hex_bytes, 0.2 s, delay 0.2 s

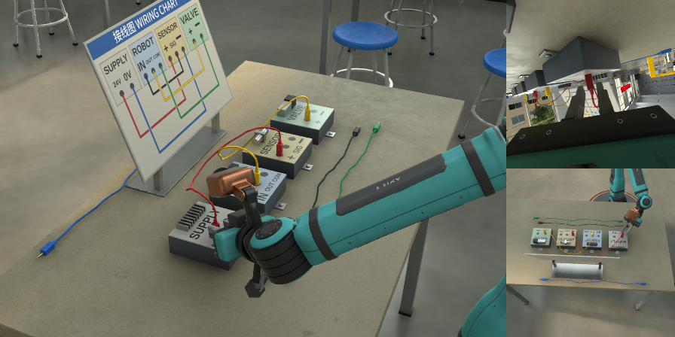R -56 758 965, -47 42 78, -86 0 -52, 22. Camera 835, 0 54 84, 100 -1 0

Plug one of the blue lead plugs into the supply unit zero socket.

72E8A86F786B95B90FC66
